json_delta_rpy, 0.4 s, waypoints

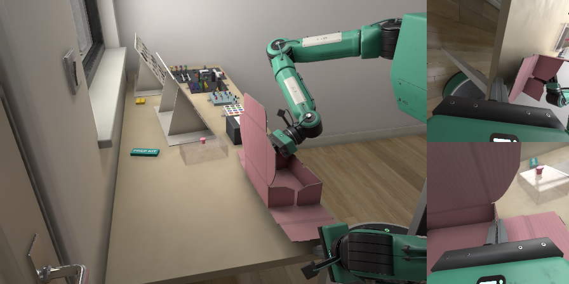R 608 -115 51, 88 6 -47, 1 -99 -13, 2. L 588 269 25, -1 -70 -71, 0 -71 70, 0. Base. Camera 930 758 625, -17 -86 -48, -98 21 -3

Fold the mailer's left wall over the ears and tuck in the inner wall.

{"right": {"position": {"x": 1.8, "y": 3.9, "z": -2.5}, "rotation": {"roll": -5.5, "pitch": -2.4, "yaw": 0.0}, "grip": 0.00}, "left": {"position": {"x": 0.8, "y": -19.8, "z": 7.4}, "rotation": {"roll": -1.0, "pitch": 0.3, "yaw": 0.0}}, "base": {"forward": -0.3, "left": -0.2, "turn_left": 0.0}}
